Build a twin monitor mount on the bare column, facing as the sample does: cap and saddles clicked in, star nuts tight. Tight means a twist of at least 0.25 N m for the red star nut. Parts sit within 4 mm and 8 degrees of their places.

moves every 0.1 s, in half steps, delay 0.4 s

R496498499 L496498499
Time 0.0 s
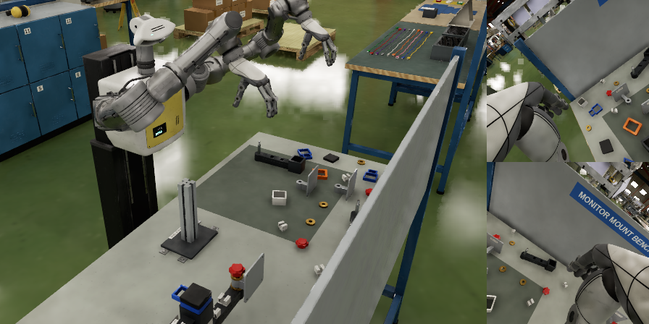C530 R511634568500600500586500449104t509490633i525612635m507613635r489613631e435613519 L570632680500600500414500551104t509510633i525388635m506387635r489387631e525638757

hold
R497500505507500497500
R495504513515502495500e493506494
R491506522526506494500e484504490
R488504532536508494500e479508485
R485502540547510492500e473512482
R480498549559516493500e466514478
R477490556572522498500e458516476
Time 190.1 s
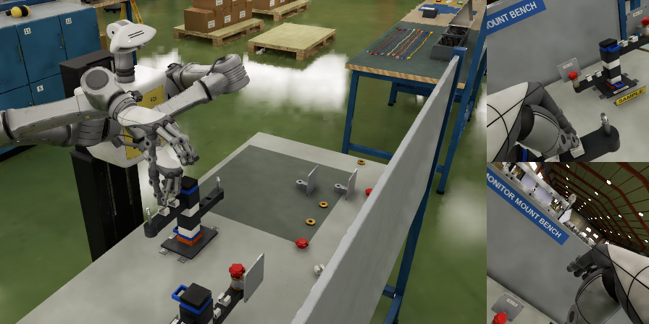C530 R463627473535589472577455454104t509490633i525612635m506613635r489613631e341622493 L447681513494597476412506548000t517458634i519445636m507453577r489456568e491619600

Lt501496499i500500499
Lt501496499m500500501r500500501
Li500499500
hold
Lt501497499
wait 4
Lm500500499
Lr500500499
hold
hold
hold
Lt501497498
hold
Lt501496499
L501494506t501496499m500500499r500500499
L515480516i500499500m500500498
L532464530502500500500r500499499
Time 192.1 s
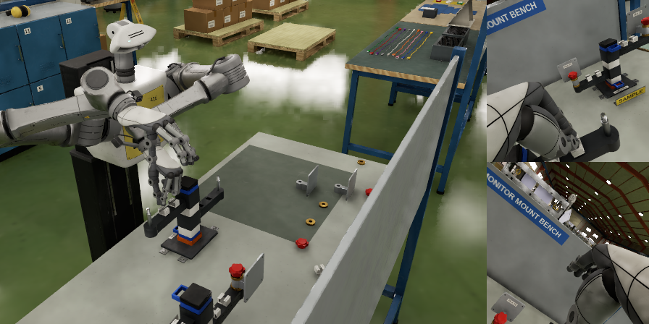C530 R463627473535589472577455454104t509490633i525612635m506613635r489613631e341622493 L447681513494597476412506548000t517459634i519447635m507453576r489456567e491619600

L560464553r500499499
L582472570502498499500e568480571
L593482579504498499500e570484580
L595488579506498499500e569492584
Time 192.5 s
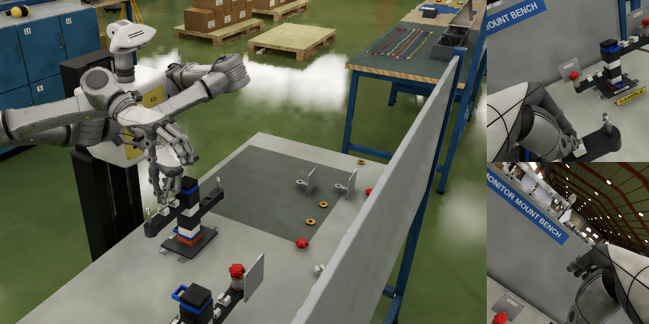C530 R463627473535589472577455454104t509490633i525612635m506613635r489613631e341622493 L449680514494597476412506548000t517459634i519447635m507453575r489456567e493618601

L595492579e566498589
L592496581504498499500
L592500581505498497500
L594502581507498497500t501497499
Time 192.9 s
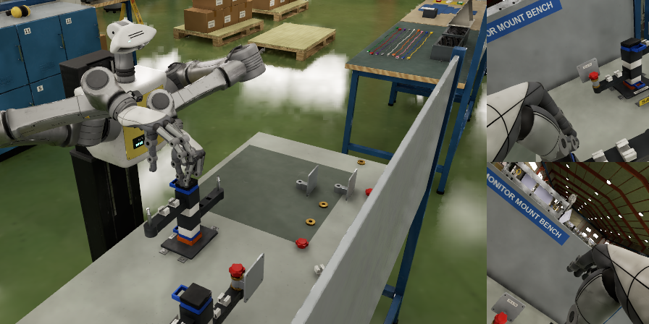C530 R463627473535589472577455454104t509490633i525612635m506613635r489613631e341622493 L465674528494597478412506547000t517459634i519447635m507453574r489455566e506614616

L595504579506496499500e542508602
L593506579e535510605
L593506579504498499500i501498500e529514605
L594506581e521518605
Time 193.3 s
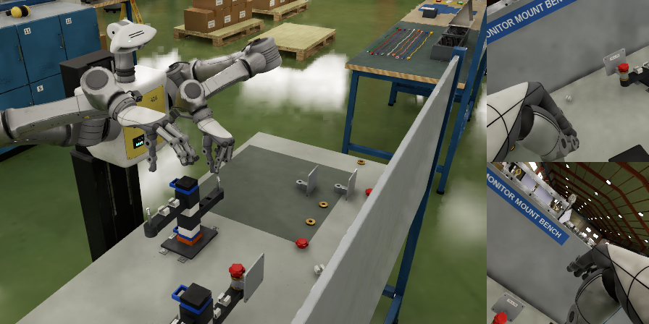C530 R463627473535589472577455454104t509490633i525612635m506613635r489613631e341622493 L485673545495598480412505547000t517459634i519447635m507453574r489455566e520614637

L593506579504498499500i500498500e515518604
L593508579504498499500e508518600
L591510578504498499500e502520599
L593510579505498497500i500498500e495518593
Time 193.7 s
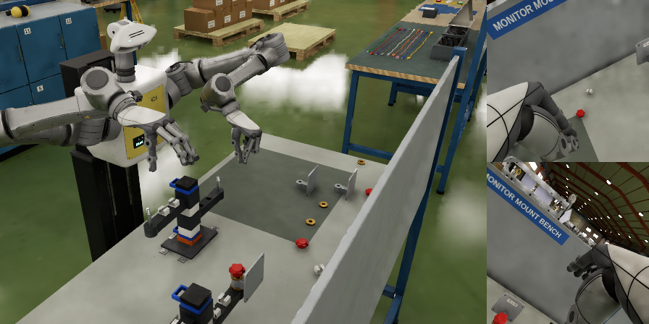C530 R463627473535589472577455454104t509490633i525612635m506613635r489613631e341622493 L509675564496599484411504545000t517460634i520447635m507453574r489455566e530617667

L593512579505498497500i500498500e490516588
L593512579504496499500i500498500e487514581
L593512579i500498500
L590514580502498499500i500498500
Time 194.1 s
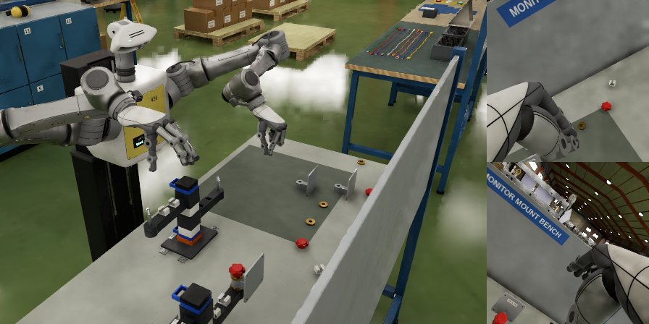C530 R463627473535589472577455454104t509490633i525612635m506613635r489613631e340622493 L529677581497599487410503544000t517460634i519447635m507453574r489455566e530621690

L590514580504498499500i500498500
L593514579504498499500i500498500
L591514577503498497500i500498500e482508541
L591516577503496497500i500498500e484504535
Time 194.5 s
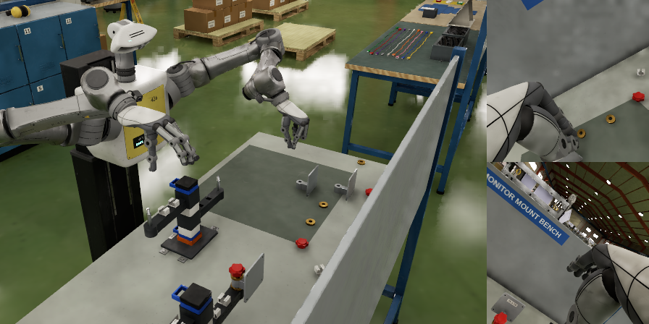C530 R463627473535589472577455454104t509490633i525612635m506613635r489613631e340622493 L547679596497599489410502543000t517460634i520447635m507453574r489455566e527624703

L591516577504496499500
L591518578504498499500
L591518578t501497499
L591520578503498497500
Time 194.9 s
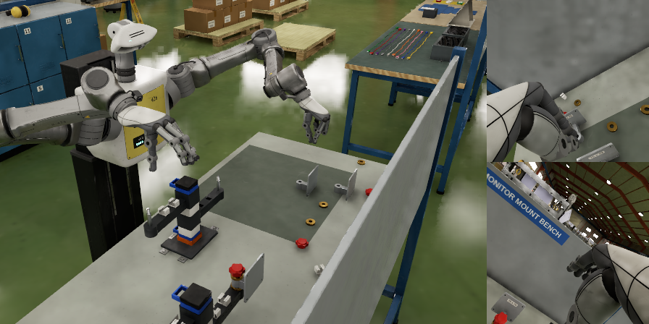C530 R463627473535589472577455454104t509490633i525612635m506613635r489613631e341622493 L570683616498600492409502542000t517460634i520447635m507453574r489455566e522627718

L589520576505496497500
L590522574e508510492
L590526574502498499500e512510484
L588528574505498497500i500497500
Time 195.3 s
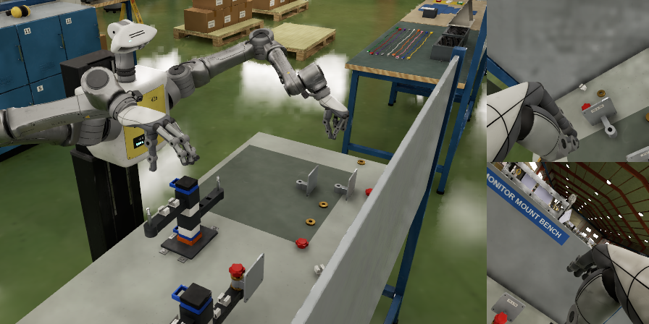C530 R463627473535589472577455454104t509490633i525612635m506613635r489613631e341622493 L591688633498600495409501541000t517460634i520447635m507453574r489455566e520630722

L579530568505498497500i500497500
L569530557t501498499i500497500
L552532543502498499500i500498500
L533530528502498499500i500498500
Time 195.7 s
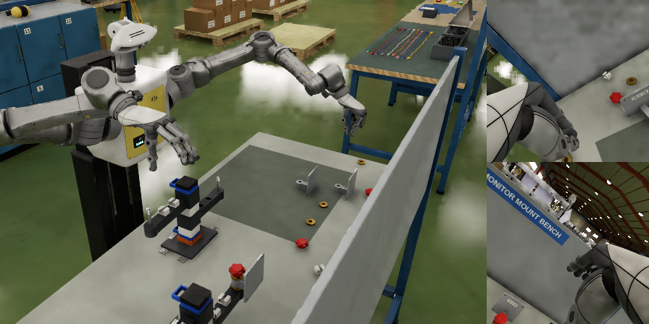C530 R463627474535589472577455454104t509490633i525612635m506613635r489613631e341622493 L608693648498600497408500539000t517460634i520447635m507453574r489455566e521631721

L514516511i500498500
L501504502
Lt501497499
hold
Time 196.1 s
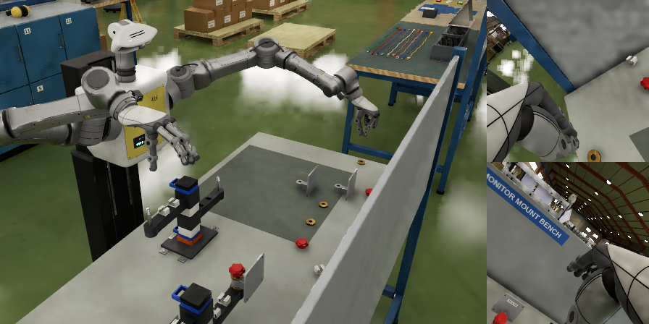C530 R463627474535589472577455454104t509490633i525612635m506613635r489613631e340622493 L625701662499600499408499538000t517460633i520447635m507453574r489455566e526638716

L498498500
hold
L499498498
hold
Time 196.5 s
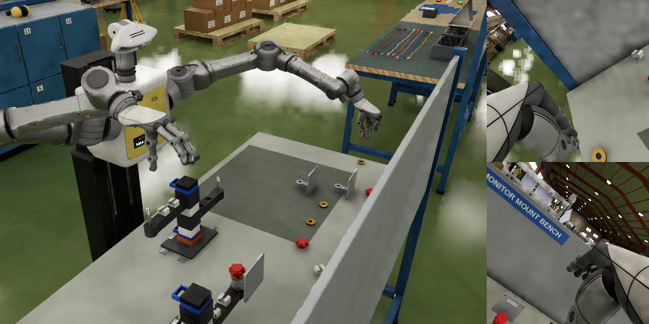C530 R463627474535589472577455454104t509490633i525612635m506613635r489613631e340622493 L626702663500600500407500538000t517460633i520447635m507453574r489455566e526638716

hold
L496498499
hold
hold
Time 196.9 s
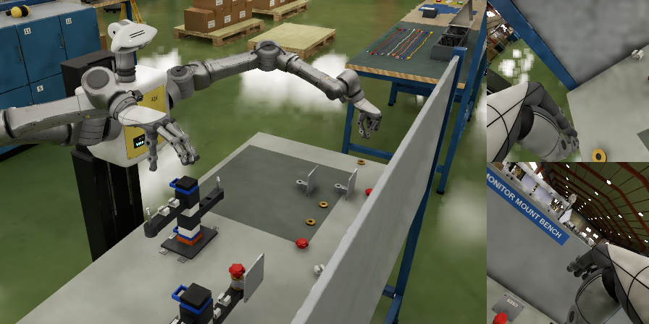C530 R463627474535589472577455454104t509490633i525612635m506613635r489613631e340622493 L626703662500600500407500538000t517460633i520447635m507453574r489455566e526638715

B502497500
B510487500
B519475501
B527465501
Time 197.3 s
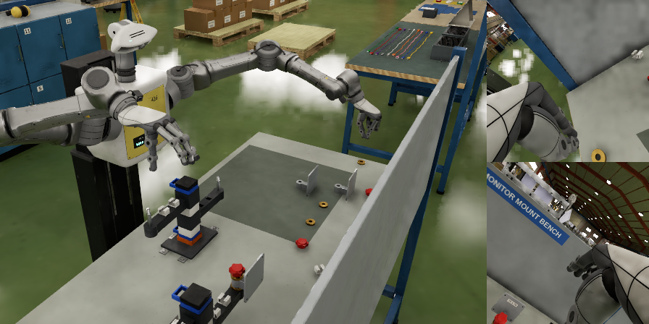C530 R463627474535589472577455454104t509490633i525612635m506613635r489613631e340622493 L626703662500600500407500538000t517460633i520447635m507453574r489455566e526638715

L499496487 B531460501
B532459501
B528464501
B521473500
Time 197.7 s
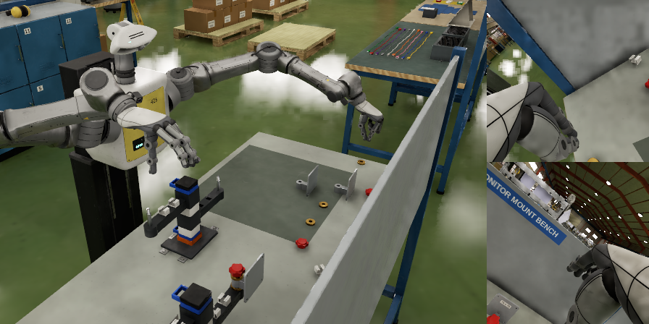C530 R464626466535589472577455455104t509490633i525612635m506613635r489613631e342622486 L627703654500600499407500538000t517460633i520447635m507453574r489455566e527638708

B511486500
hold
hold
hold
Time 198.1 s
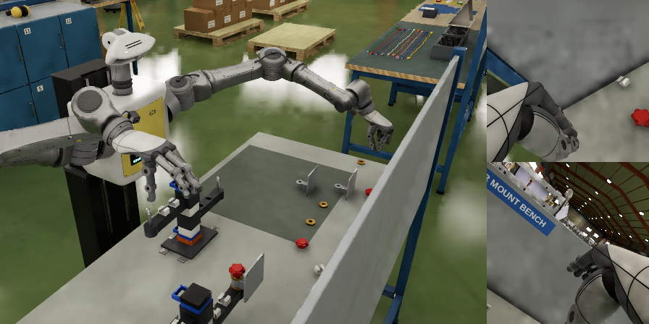C530 R467628442535589473577456455104t509490633i525612635m506613635r489613631e344622464 L629703632500600500407499537000t517460633i520447635m507453574r489455566e529638687

hold
hold
hold
hold
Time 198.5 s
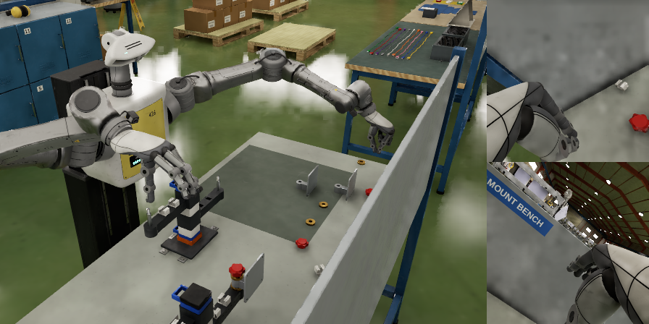C530 R467626442535589472577455455104t509490633i525612635m506613635r489613631e345622460 L629702631500600499407500537000t517460633i520447635m507453574r489455566e529638683

hold
hold
hold
Ri499500500m500498500
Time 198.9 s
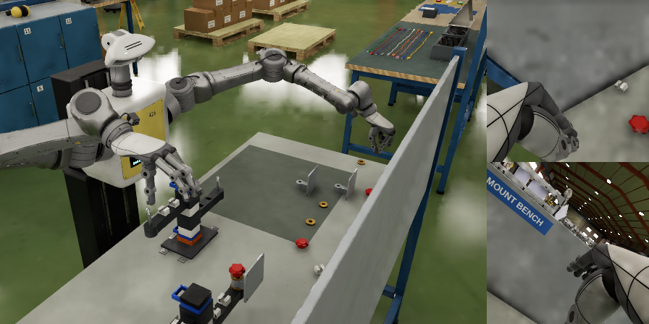C530 R468627441535589472577455455104t509490633i525612635m506613635r489613631e345622460 L630703630499600500407500538000t517460633i520447635m507453574r489455566e530638683

Ri497500500m499479498r499489501
Ri494500500m498453484r499455493 Lt501496499
Ri493500500m500442458r500437468
Rm501460454r501448444
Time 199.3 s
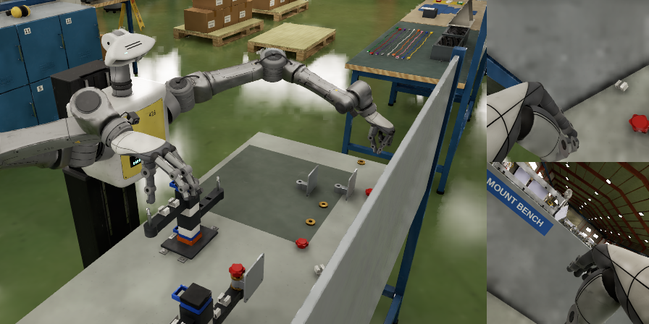C530 R468627441535589472577455455104t509490633i525612635m506612635r489613631e345622460 L630703630500600500407500537000t517460633i520447635m507453574r489455566e530638683

Rm502484468r502477451
Rm501496488
Rm500499493r500500492
Rt500502501i499499500m500500495 Lt501497499
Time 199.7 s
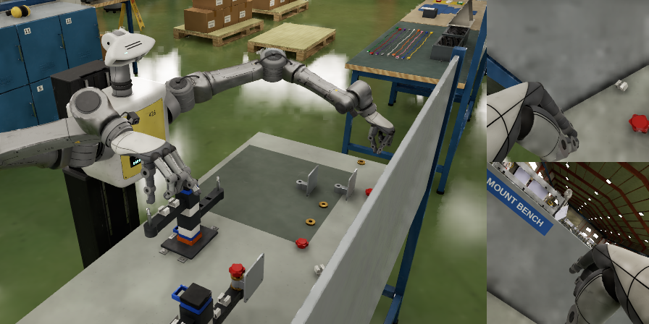C530 R468627441535589472577455455075t509490633i517612635m506550597r488547598e345622460 L630703630500600500407500537000t517459633i520447635m507453574r489455566e530638683

R508510510500498500500t501506501i500496501
R523528524501496502500t502509500i500494500
R545550535503490505500t502510500i500493499
R566566544504486507500t501506499i500493499
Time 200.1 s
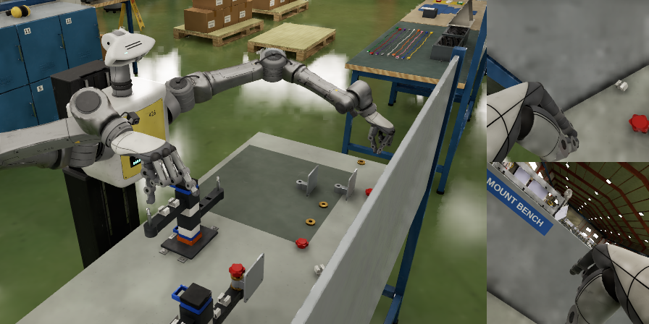C530 R468627441535589472577455455072t509490633i517610635m506547581r489543572e345622460 L630703630500600500407500537000t517459633i520447635m507453574r489455566e530638683

R577572549506482508500t501505499i500493499
R579574549506480508500t501507500i500492500
R577574549506480508500t502509500i500490500
R575574550504480509500t502510500i500489500
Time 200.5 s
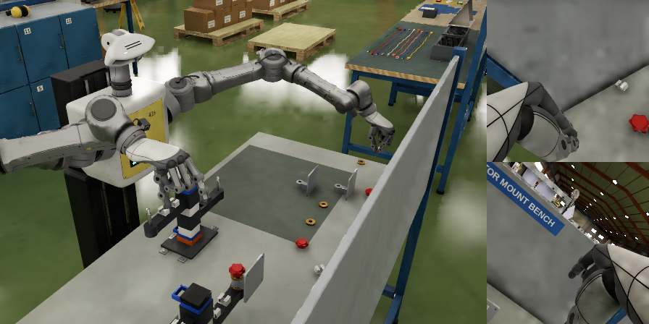C530 R477637448534591476582459459056t511501634i516599635m507547580r489543572e354625455 L630702630500600500407500537000t517460633i520447635m507453574r489455566e530638683

R577572551504480509500t502511500i500489500e593536480
R579574549504480509500t502511500i500490500e593534487
R579574549504480509500t502509500i500496500
R577574549504480509500t500497500
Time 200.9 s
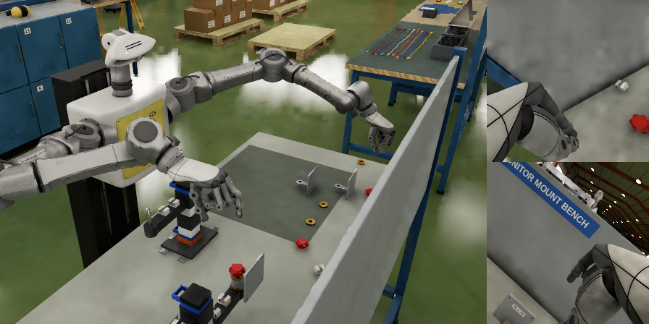C530 R493652458531594485589466469043t512509634i517589635m507547580r489543572e367631450 L630703630500600500407500537000t517460633i520447635m507453574r489455566e530638683

R577572549504480509500t501513497i502482496m500500498r500500498
R577574549504480509500t500498500i500499500m500499500r500500499
R577576549502480509500t500501501i499502501m500500501
R577576549502480509500t499498502m500500501
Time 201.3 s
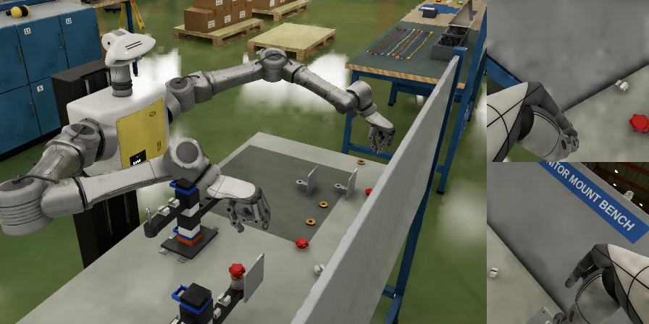C530 R512671471524597492596475484026t514521634i517580635m507547580r489543572e393641447 L630703630500600500407500537000t517460633i520447635m507453574r489455566e529638683

R577576549502480509500e592534528
R576576546500480508500
R574576546500480510500
R576580546500480510500
